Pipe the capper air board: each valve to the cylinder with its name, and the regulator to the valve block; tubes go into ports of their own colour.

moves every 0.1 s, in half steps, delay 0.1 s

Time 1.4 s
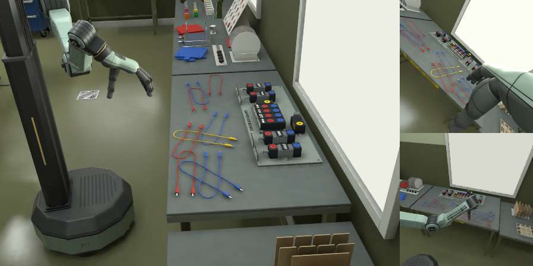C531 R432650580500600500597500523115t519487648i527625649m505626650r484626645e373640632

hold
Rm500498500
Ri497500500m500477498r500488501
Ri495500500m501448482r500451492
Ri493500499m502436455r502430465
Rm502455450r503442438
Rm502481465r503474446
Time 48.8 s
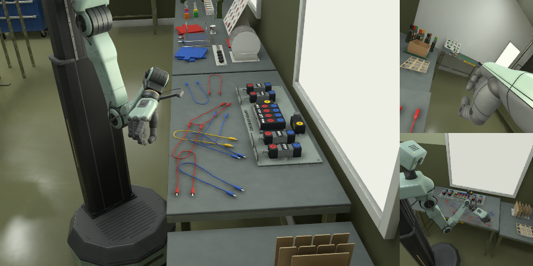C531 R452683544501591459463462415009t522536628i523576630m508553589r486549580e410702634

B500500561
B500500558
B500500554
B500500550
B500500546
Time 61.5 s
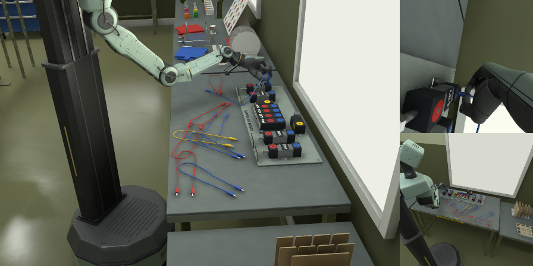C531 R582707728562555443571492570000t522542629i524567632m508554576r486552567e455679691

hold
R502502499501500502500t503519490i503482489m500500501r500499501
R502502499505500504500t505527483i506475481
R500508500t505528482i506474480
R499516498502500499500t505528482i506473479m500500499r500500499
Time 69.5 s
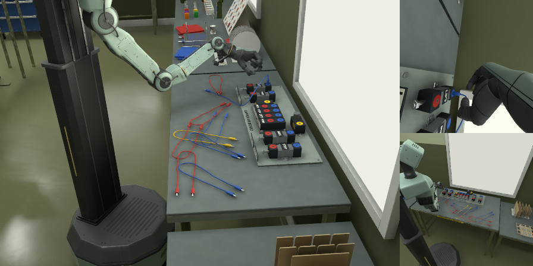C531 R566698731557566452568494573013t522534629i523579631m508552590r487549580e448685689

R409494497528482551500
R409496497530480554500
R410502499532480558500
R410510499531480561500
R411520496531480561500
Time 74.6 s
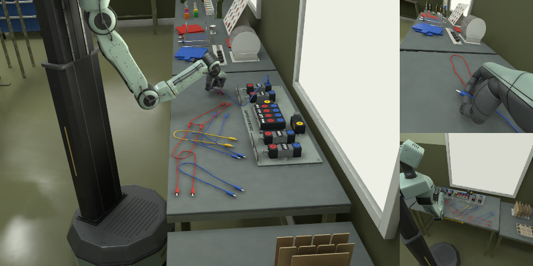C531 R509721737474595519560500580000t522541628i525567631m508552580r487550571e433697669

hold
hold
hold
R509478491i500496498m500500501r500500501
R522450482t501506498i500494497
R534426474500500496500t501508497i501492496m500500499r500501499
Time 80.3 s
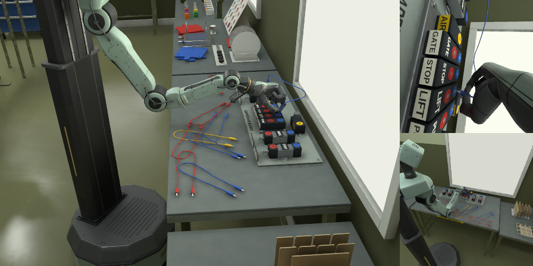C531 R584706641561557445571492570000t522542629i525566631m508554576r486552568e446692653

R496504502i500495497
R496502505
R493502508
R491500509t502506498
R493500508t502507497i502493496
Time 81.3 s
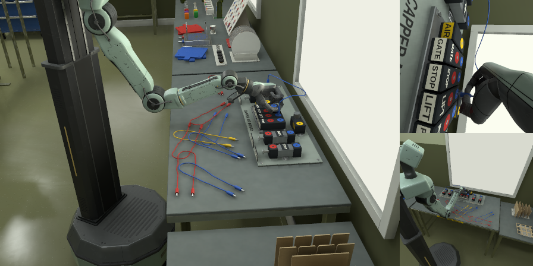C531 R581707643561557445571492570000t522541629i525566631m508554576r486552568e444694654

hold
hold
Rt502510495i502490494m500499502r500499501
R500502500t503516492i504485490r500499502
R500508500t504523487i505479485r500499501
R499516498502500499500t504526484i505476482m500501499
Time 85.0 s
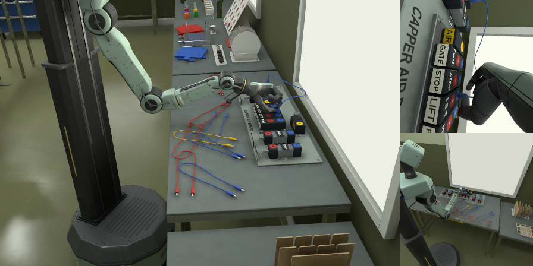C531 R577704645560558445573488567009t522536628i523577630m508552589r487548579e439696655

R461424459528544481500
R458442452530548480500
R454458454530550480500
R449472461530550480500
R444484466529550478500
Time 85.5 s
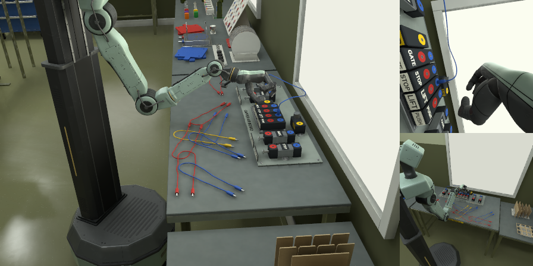C531 R566688634548564439588463530009t522536628i523577630m508552590r487548579e435698656

R442492466529550478500
R441498467530552480500
R440500466532554479500
R440504466532556479500
R441508467532556479500
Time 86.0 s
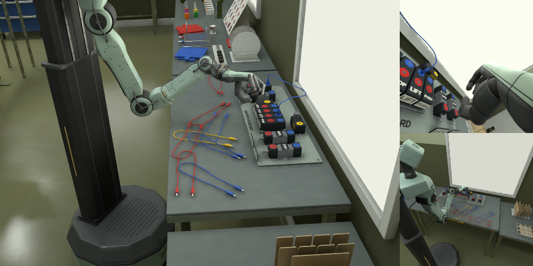C531 R549686625533574441579444474009t522536628i523577630m508552590r487548579e428700658

R443508464534556478500
R446510460534556478500
R450514456534556478500
R457520450535556480500
R465526444535556480500
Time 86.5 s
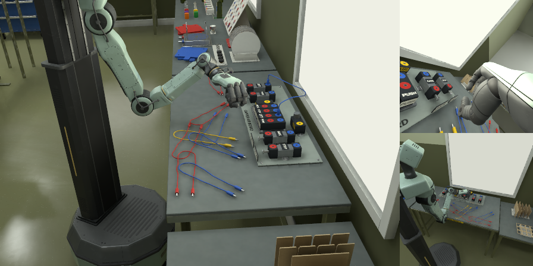C531 R533689616523586454540448424009t522536628i523577630m508552590r487548579e430699658

R472532440534556478500
R477540438534556478500
R479546437535554480500
R478556435535554480500
R478566430534554478500
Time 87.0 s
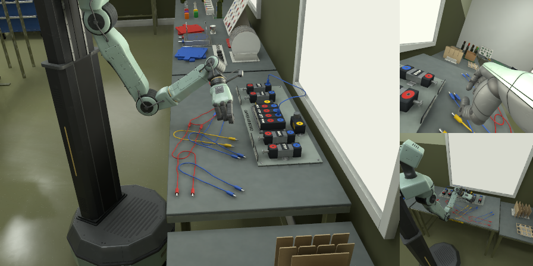C531 R525700600523593473485476404009t522536628i523577630m508552590r487548579e438696652

R480566438527544482500
R484558455517526489500
R488544472509512495500
R493530486
R497516495
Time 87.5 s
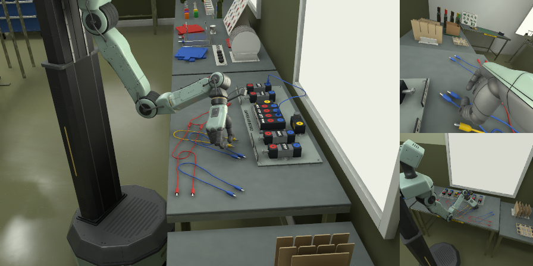C531 R521716586529594485452501412009t522536628i523577630m508552590r487548579e438696645

hold
hold
R500500500
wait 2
R520520487500498500500t500499500i500501500
R536538477500496500500
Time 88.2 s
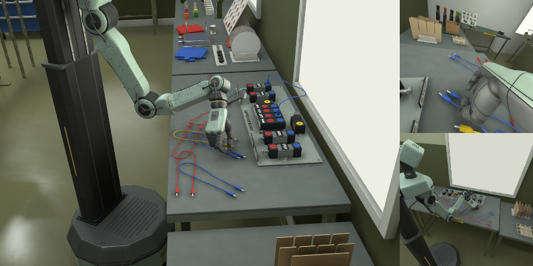C531 R521719585529595485452500412009t522536628i523577630m508552590r487548579e438696645

R526528485
R509508495
hold
hold
R502510499
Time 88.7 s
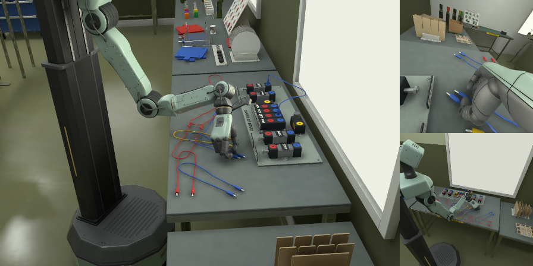C531 R525723583529595485453501412011t522535628i523578630m508552590r487548579e440695643

R505518497t500501500i500498500
R504514498t500505500i500495500
hold
R500500500i501495500
Ri501495500
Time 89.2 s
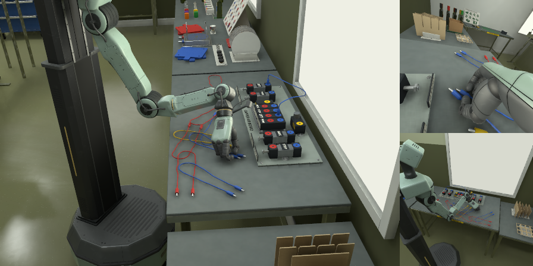C531 R526726582529595485453501412004t522539628i524574631m508552590r487548579e440695643

Ri501495500
Rt500501500i500495500
Rt500503500i500495500
Rt500504500i500495500
Rt500501500i500499500
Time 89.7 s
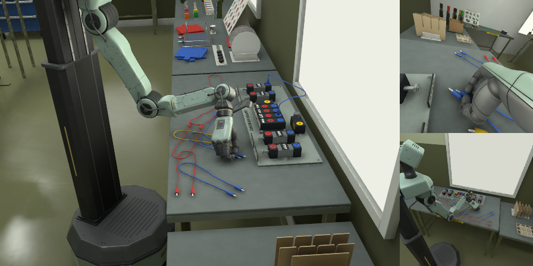C531 R526726582529595485453501412000t522541629i524567631m508552590r487548579e440695643

Rt500503499i501496498m500500499r500500499
Rt500506497i501494496m500499496r500500497
R500498500t501507497i502493496r500500496
R500492500i501493496m500500496
R498484496m500500496r500500497
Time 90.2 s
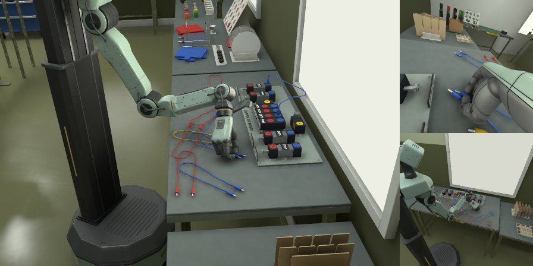C531 R526726582529595485453501412000t522541629i525566631m508552586r487548576e440695643

R490484485m500500496r500500497
R482488473m500500496r500500497
R477498469m500500496r500501497
R478506471
R486516482m500500497r500501497
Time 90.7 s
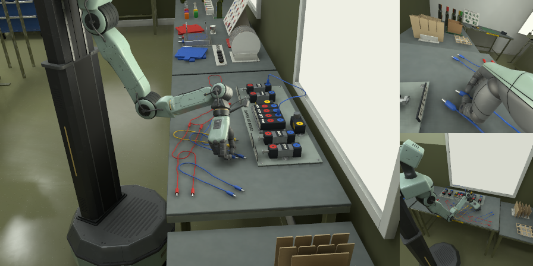C531 R522723576529595485453501412000t522541629i525566631m508552580r487549571e439695641

R496522493
R500520500m500501498r500501498
R501512502t501506497i501495497
R500508500t500501500i500498500m500500501r500500501
R500508500t500499501i500500501
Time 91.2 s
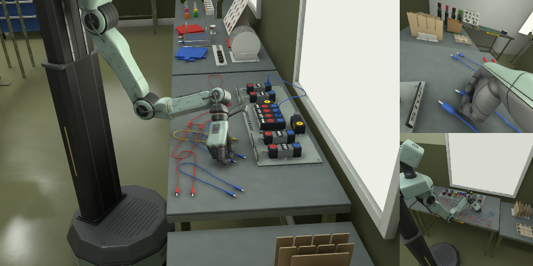C531 R521727575529594485453500412000t523542628i525566631m508553577r487550569e437696641

Ri500501501
Rt500498501i500502500
hold
Rt499496501i499504500
Rt499492501i499509500m500499503r500499503
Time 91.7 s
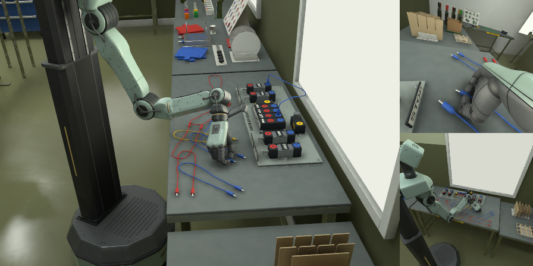C531 R521727575529594485453501412001t523540629i525568631m508552578r487550570e437696641

Rt499489502i498512499m500500507r500499506
Rt499489501i499511499m500500507r500499507
Rt499499501i500499500m500501508r500500507
Rt499503500i500496500
Rr500500502
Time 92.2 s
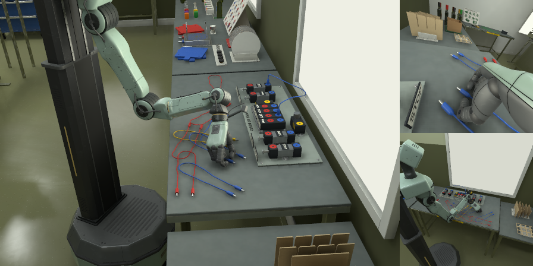C531 R521727575529594485453501412013t523533629i523578630m508552588r487549579e437696641

Rt500504500i501495500
hold
Ri501495500
Rt499503500i500495500
hold
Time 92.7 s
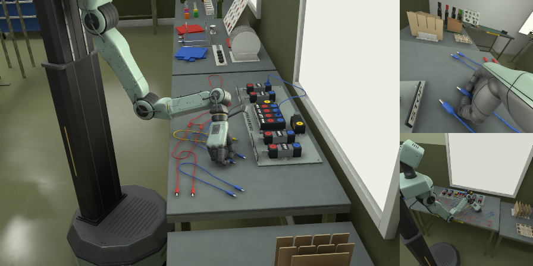C531 R521727575529595485453501412005t523537628i524571630m508552589r487549580e437696641

Rt499503500i500496500
Rt500499501i501495501
Rt500499500i500499499
Rt500502499i500498498m500500497r500500497
R501502502t500505498i500497497m500500496r500500496
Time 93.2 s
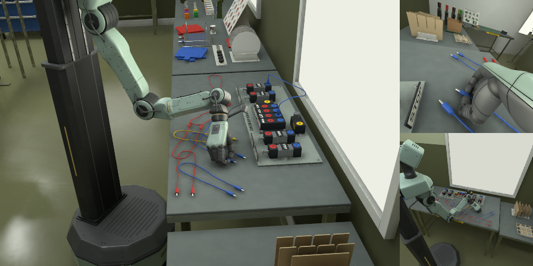C531 R521727575529595485453501412002t523539628i525567630m508553589r487549580e437696641

R498494501
R496486502t501506499i501495498m500500496r500500497
R491478505t501503499i501497499m500500496r500500497
R486472507t500502500i500498500m500500496r500500497
R480470510m500500496r500501497
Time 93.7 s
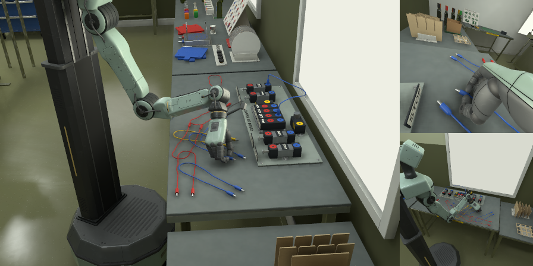C531 R520724576529595485453501412000t522540628i525567630m508553582r487549574e437696641

R480476513m500500498
R487486509t501502499r500501499
hold
Rt501503499i500497499
Rm500500501
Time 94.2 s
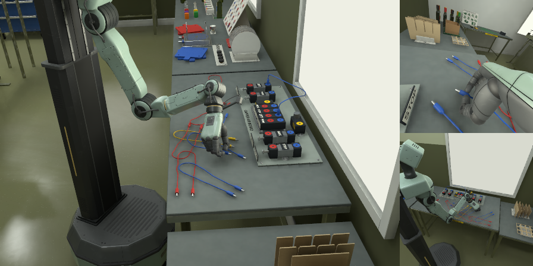C531 R516719578529595485453501412001t522540628i525567631m508553580r487550571e434697642

hold
hold
R513478500t501505498i501495497
R531456500498496501500t501508497i501493496m500501498r500501499
R547436501488480508500m500501497r500501498
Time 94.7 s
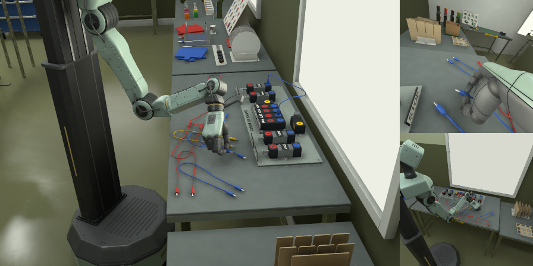C531 R518716577529594485454500411000t522541628i525566631m508553581r487550571e436696642

R554424500477462516500i501493496r500501497
R554426500472450519500t502508497i502492496m500500498
R550436501469446518500t502510496i502490495m500500498
R549446500469446518500t502511495i502489494
R549454500469446518500t503513494i502488493r500501499
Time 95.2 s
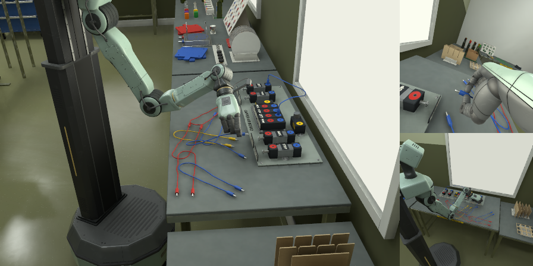C531 R534696577522593472500471404000t522542628i525565630m508554576r487551568e444693643

R551462499469446518500t503514493i503487492
R552470500469446518500t503516492i503485491
R555478501469446518500
R556486500471446517500
R556492500471446517500
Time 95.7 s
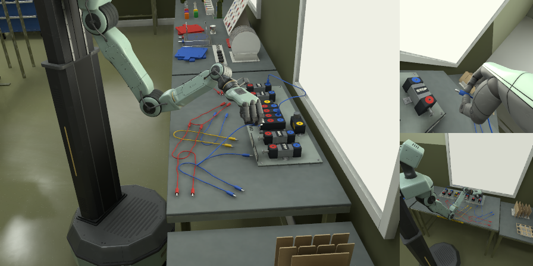C531 R547688576522588458547453426000t522542628i525565631m508554576r487552567e444693642

R556496500469444518500
R555500501471446517500
R554500500472448516500
R552500500474450515500
R550498501476454515500
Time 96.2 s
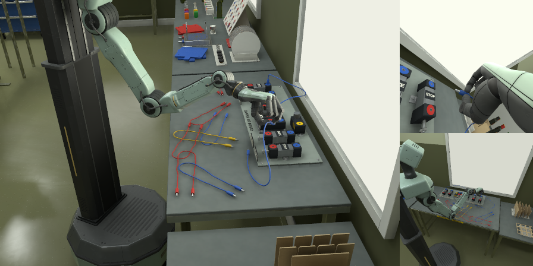C531 R563687576530579447583451474000t522542628i526565631m508554576r487552567e445691638

R547496501476454515500
R548496502476454515500
R553496502476454515500
R555496501477454516500
R557504502477452516500
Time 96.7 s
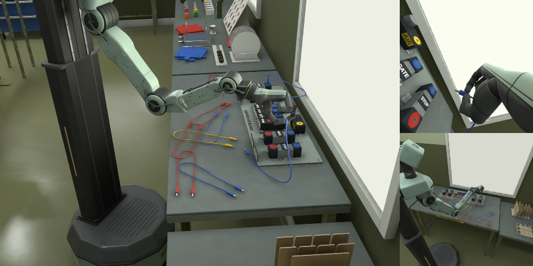C531 R578685577542571444591464522000t522542628i526565631m508554576r487552567e452686631

R559514501475452517500
R546536501475454517500
R528560502479456515500
R513568503484464513500
R503562501490478507500
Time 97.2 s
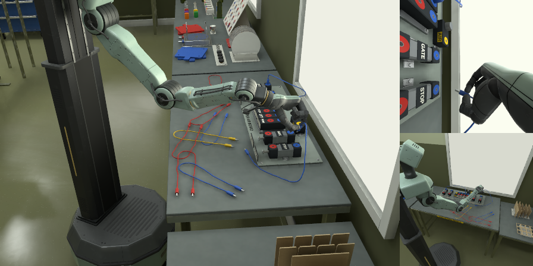C531 R591696577555566449574490566000t522542628i526565631m508554576r487552567e463673622

R500548500496490505500
R498530501t503513494i501488493m500501499
R498512501t503511495i501490494
R498506501t503507497i501494497
hold
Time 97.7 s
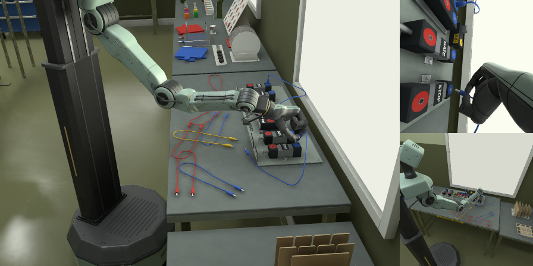C531 R591703577556566450571493570000t523542628i525565631m508555575r487552567e463673622

R500500500
hold
hold
R499508503490500489500
R499518503484500481500
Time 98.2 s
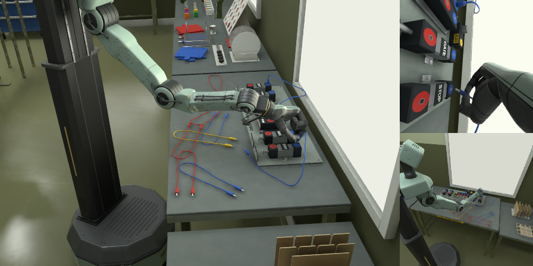C531 R591703577557565449571492570000t524541628i525566631m508555575r487552567e463673622

R497522504487500488500t501507497
R499514503t501506498i501494497
R497508504t501505498i501495497
R497504504
R495502507
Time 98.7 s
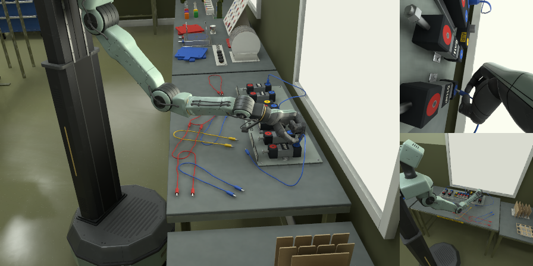C531 R591706578561556444571492570000t523541629i525566631m508555575r487552567e459678624

R494502510t501506497i501494496
R495504512t501507497i501493496
R494504510t502509496i502492495
R496502506t502510496i502491495
R500502504t502511495i502490494
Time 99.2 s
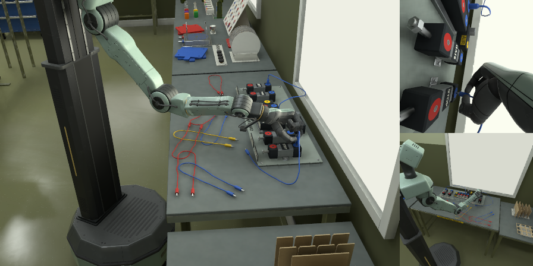C531 R589706580561556444571493570000t523541629i525566631m508555575r487552567e458680626

hold
hold
hold
R501502502499500498500t504518490i504483489m500499502r500499501
R501504502t505527483i506476482
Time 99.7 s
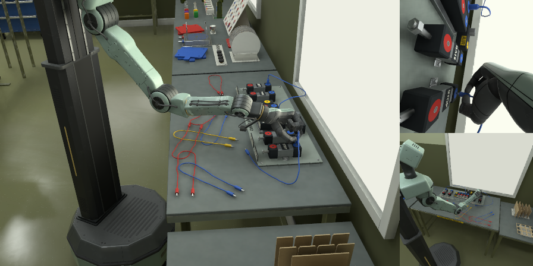C531 R589706580561556444571493570000t523541629i525566631m508555575r487552567e458680626

R500508504501500497500t505528483i506475481m500500501
R500516504503500496500t505529482i506474480
R499526503504500495500m500500499r500501499
R497538504507500496500
R497544504507500496500
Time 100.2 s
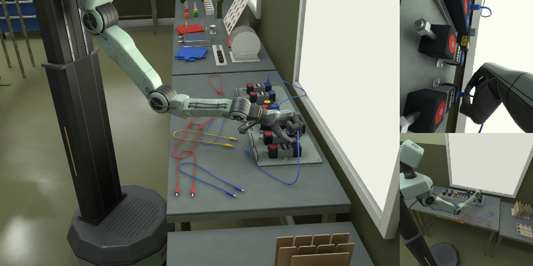C531 R589708580563554445571489570000t521542629i525566632m508554576r487552568e457681626

R498552505507500496500t505528482
R498546505
R500538504
R503512505497500508500
R505496504492500511500
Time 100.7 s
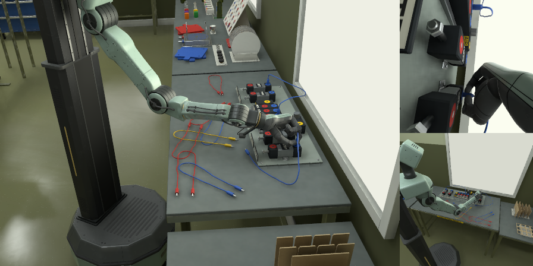C531 R589711580564555446571486569000t517543628i525566632m508554576r487552567e456681626

R505494504
R504494503498500501500
R501496502
hold
hold
hold
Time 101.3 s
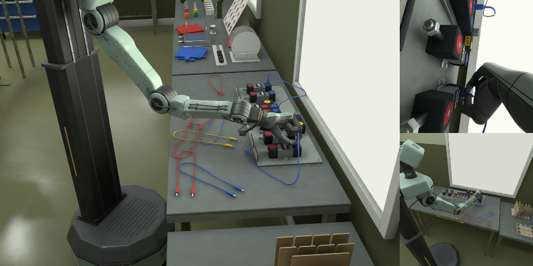C531 R589711580562555445571490570000t518543628i525566632m508554576r487552567e456681626

R502494504t506521488i505479485
Rt502508497i501492496
Rt500499500i500501500
hold
Rt500499499i500502500
Rt500500499
Rt500498499i500503500
Rt501495499i499508499m500499504r500498503
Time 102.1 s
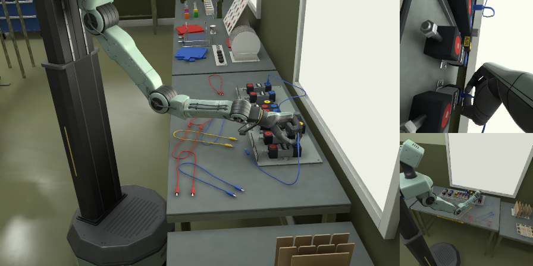C531 R589710581562555445571490570002t518539628i525568632m508554576r487552567e456681627

Rt503491502i499509499m500498508r500497507
Rt503495501m500498509r500497508
R496498500t502499500m500500507r500499507
R483484511t501498499i499504499m500501505r500500505
R466468522501500502500t501494500i499507499m500501504r500500504
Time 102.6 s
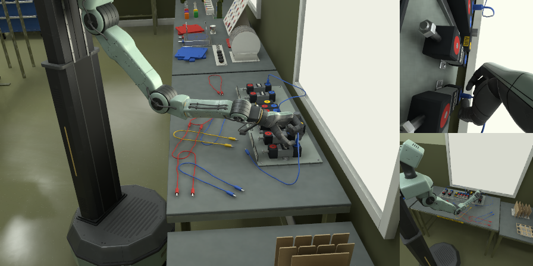C531 R589710581562555445571490570012t521533629i524577631m508552585r487549576e456681627

R448456517503496514500t500491500i499509499
R436450506504492525500t499490504i499510500
R431456493507488532500t498490510i498510506
R429472489509488540500t497490515i498507510
R427482485509488545500t499491514i498510516
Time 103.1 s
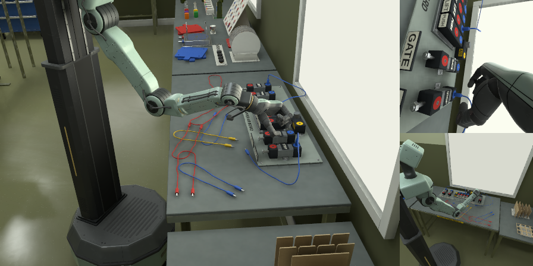C531 R574699584556566450567499574031t521521633i522590632m508553589r487549580e452684627

R423494485511484548500t501495509
R415504483513484552500t501499503
R410522483511484553500i500501501
R411540485512484550500t499500500
R436550490509488536500t499498500
